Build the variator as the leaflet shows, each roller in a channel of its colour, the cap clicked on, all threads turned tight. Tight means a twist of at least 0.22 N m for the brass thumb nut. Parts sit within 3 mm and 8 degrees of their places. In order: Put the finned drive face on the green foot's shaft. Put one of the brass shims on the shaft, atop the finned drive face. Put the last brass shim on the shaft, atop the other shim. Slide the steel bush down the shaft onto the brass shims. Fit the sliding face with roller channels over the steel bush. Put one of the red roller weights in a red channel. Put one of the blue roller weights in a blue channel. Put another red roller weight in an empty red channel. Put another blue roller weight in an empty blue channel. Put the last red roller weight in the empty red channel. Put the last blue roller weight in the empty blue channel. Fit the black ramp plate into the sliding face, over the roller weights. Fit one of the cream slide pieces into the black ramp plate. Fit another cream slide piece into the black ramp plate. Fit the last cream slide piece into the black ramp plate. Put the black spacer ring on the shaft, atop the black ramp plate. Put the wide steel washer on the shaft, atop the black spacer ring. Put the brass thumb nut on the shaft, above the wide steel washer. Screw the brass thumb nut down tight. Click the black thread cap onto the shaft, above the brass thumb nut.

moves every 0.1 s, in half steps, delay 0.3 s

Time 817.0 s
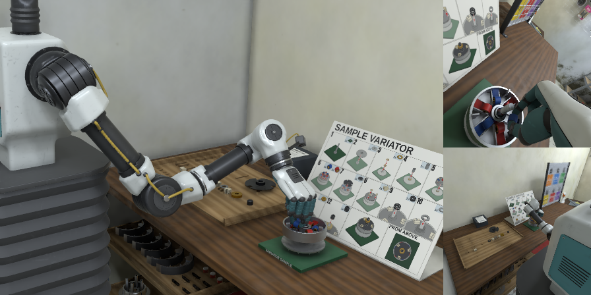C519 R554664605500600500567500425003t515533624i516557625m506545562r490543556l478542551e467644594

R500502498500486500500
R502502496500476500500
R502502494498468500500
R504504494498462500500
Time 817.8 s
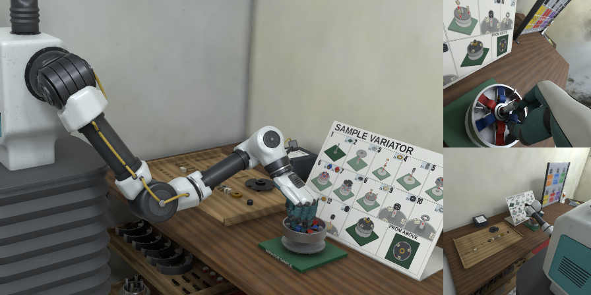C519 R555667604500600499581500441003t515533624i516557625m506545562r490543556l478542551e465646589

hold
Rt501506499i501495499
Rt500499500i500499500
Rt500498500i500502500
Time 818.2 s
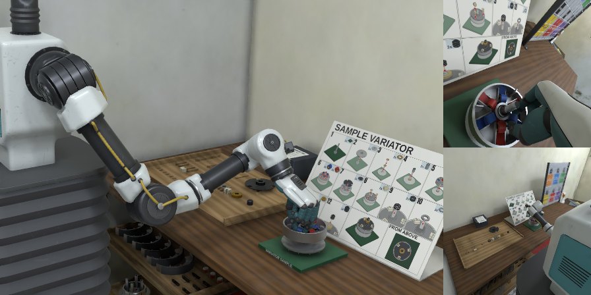C519 R556668603499600498587500450003t515533624i516557625m506545562r490543556l478542551e465646586

Rt500497500i500504500
Rt500498500
hold
Rt500501500i499502500
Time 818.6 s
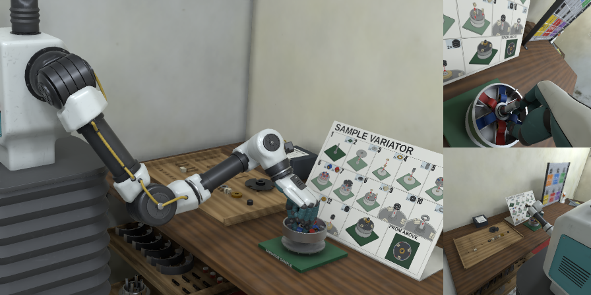C519 R556668603499600498587500450006t515531624i516557626m506545562r490543556l478542551e465646586

hold
hold
Rt500501500
hold
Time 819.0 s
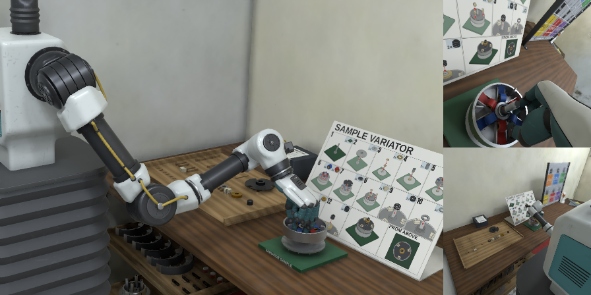C519 R556668603499600498587500450008t515529624i516560625m506545562r490543556l478542551e465646586

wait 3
R498484502
R498466502
R498440500i500503500m500500502r500499501l500499501
R498416500t500499500r500499502
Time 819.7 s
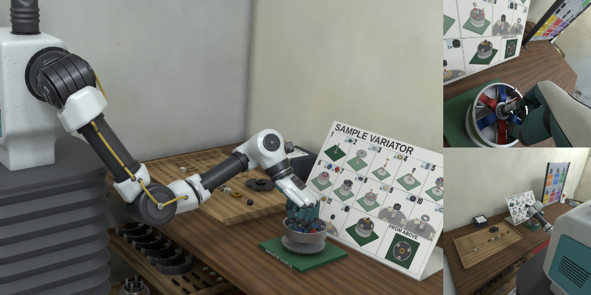C519 R556668603499600498587500450007t515531624i515561625m506545562r490543556l478542551e465646586

R498410500m500499507r500498506l501498505
R496424500m500499508r500499504l501499504
R496448500r500499506l501498504
Rm500501503r500499505l501498503
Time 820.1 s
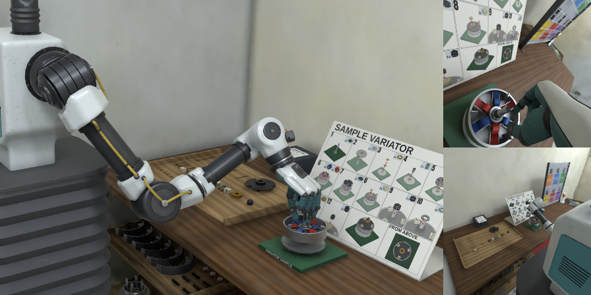C519 R556658604499600498587500450009t515531624i515563625m506545564r490542557l478541551e468644587

R498490502m500500502
Rm500500502l500500502
Rr500500501
hold
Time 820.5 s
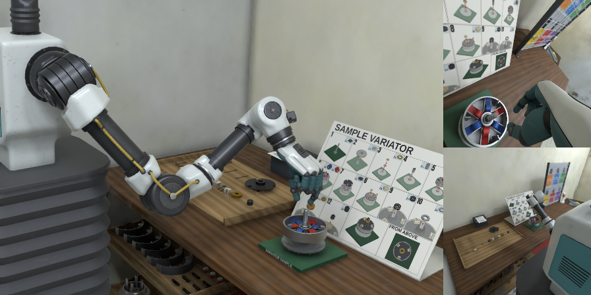C519 R556647603499600498587500450009t515530624i515564625m506544571r490540564l479538557e472641588

Rt500495501i499506501m500500501
Rt499483503i498519502
Rt499469501i499532500
Rt500465498i500532497
Rt501475496i501522496l500501501
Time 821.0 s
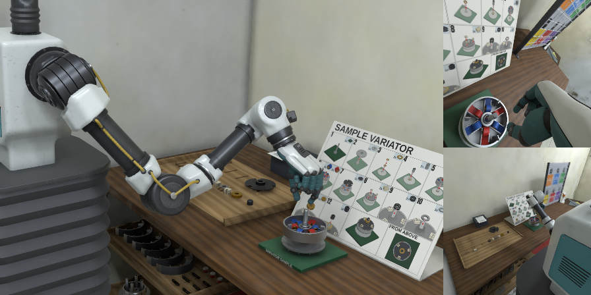C519 R556647604499600498587500450011t515529624i515566626m506544573r490540566l479538559e472641589

Rt501487497
hold
hold
hold
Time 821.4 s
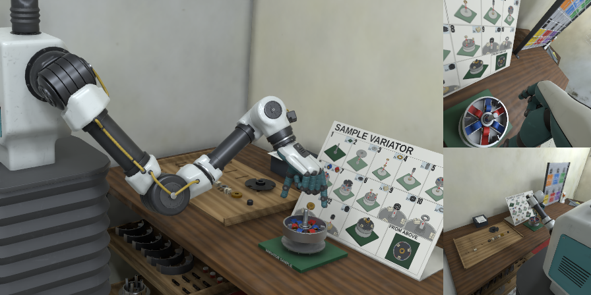C519 R556647604499600498587500450066t515492624i514603624m506544574r490540566l479538559e472641589

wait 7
R492500524502492498500t500515501i500484500
R489504551502484498500t500517499i500483499
R484512587504474496500t500515497i501485495
R481516609506466496500t500510491i501486484
R478518623506462496500t500511484i501488485
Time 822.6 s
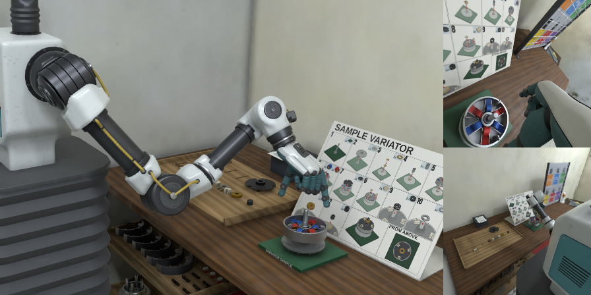C519 R556647605499600499587500451066t515492624i515601625m506544574r490540566l479539560e472641589

R478518625508462497500t501511487i500496492
R478518625508462497500t500504492i500498497
R480520623508462499500t500503497
R480518623508462499500t500502499i501496498l500500499
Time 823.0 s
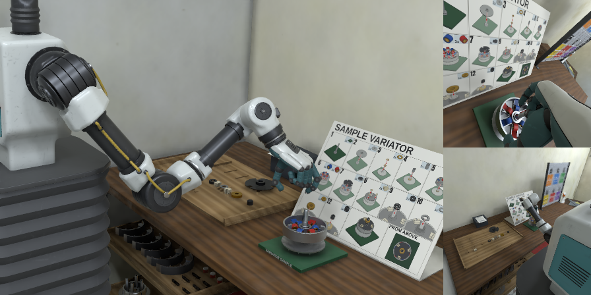C519 R552651624501600502596500471034t516511615i516577610m506544574r490540566l479539560e466644602

R480518625508462499500t500501500i500499500l501500500
R478518625510460499500
R478520625510460499500
R480518625510462499500i500501500
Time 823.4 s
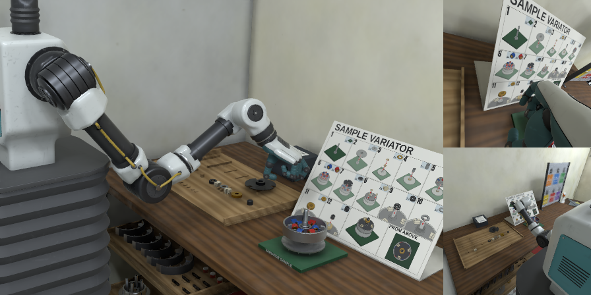C519 R548656652501600508600499500026t516518606i516574607m506544574r490540566l478539559e458642619

R480520623508462501500
R482518623508462501500
R480522625510462501500
R480526621510464503500
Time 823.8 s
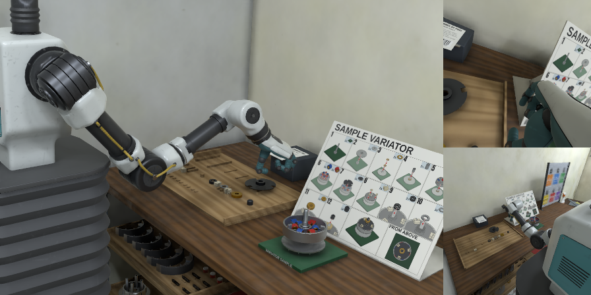C519 R544660677498599514597499526027t516518607i516575608m506544574r490540566l479539560e455638629

R483534609508466503500
R487542575506476500500
R491546540504488500500
R495532512502496500500
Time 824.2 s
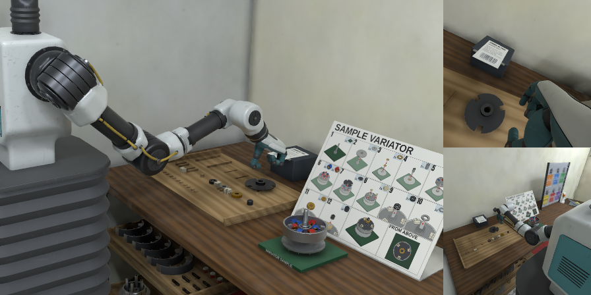C519 R540665699493598517588498547027t516518607i516576607m506544574r490540566l479539560e457631635

hold
R500498498
hold
R498498500
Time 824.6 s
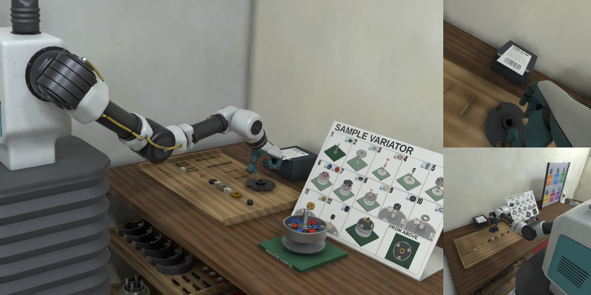C519 R538673710490598518582498557027t516518607i516576607m506544574r490540566l479539560e460626639

R498506502
R496524502
R496540500
R496546500
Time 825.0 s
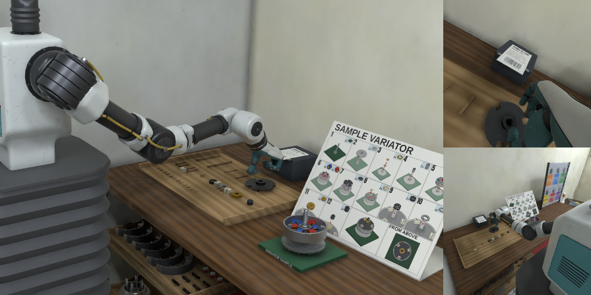C519 R539674710490598519582497557027t516518607i516576607m506544574r490540566l479539560e460626638

R498538500t501505499i501495500
R498522502
Ri500495500
R496502500t500502500i500495500
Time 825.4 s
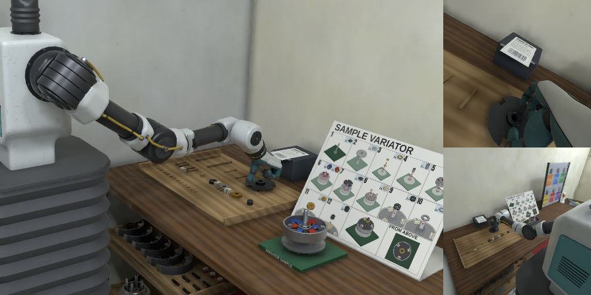C519 R539682710490598518582498557027t516518607i516575607m506544574r490540566l479539560e461626638

Ri500495500
Rt499497501i500495500
Rt499496501i501495500
Rt499501500i500499499
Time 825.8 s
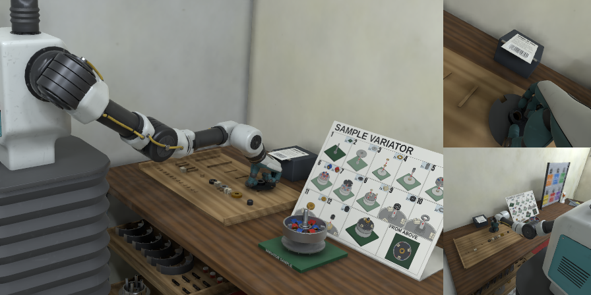C519 R539683710490598519582497557018t517523606i517567608m506544574r490540566l479539560e461625638

Rt500505499i501497498m500499498r500500498l500500498
Rt500509499i501495497m500500497r500500497
Ri501494497m500500497r500500497l500500497
Rt500507499i501492497m500500497r500500497
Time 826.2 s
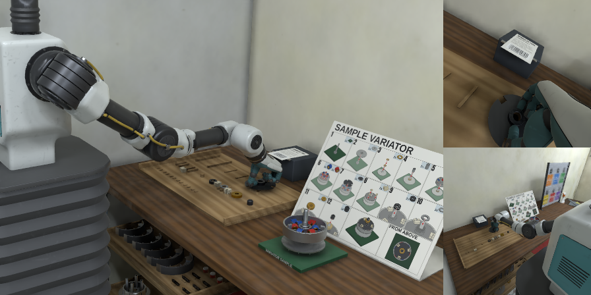C519 R539683710490598518582498557018t517522606i518565607m506544574r490540566l479539560e462625638

Rm500500497r500500497l501500498
Rm500500497r500500497l501501498
Rm500500497r500500497l501501498
Rm500500497l500500498
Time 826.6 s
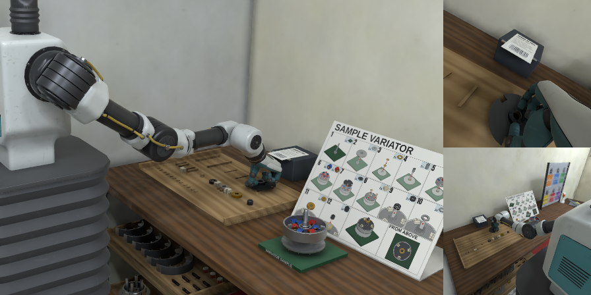C519 R539683710490598518582498557014t517526606i517566607m507544570r490540562l479539556e462625638

Rm500500497r500501497l500500498
R496498500
R496478500m500501498l500501498
R499452492
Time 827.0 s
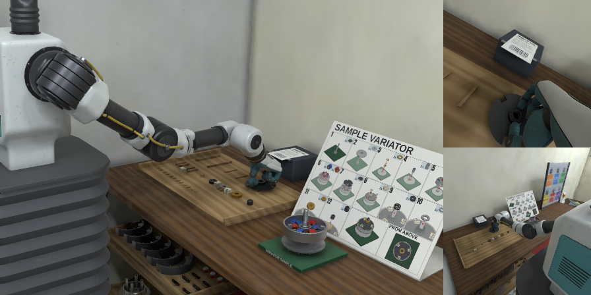C519 R539683710490598518582498557014t517526606i517566608m507544566r491540559l479540554e462625638

R505428460500502498500t500505498m500501498r499501499
R511422423t500504498i501493497l500501499
R515434391500504500500t500505497i502492497r499501499
R520446375500504500500t500506497i502491496r500502499
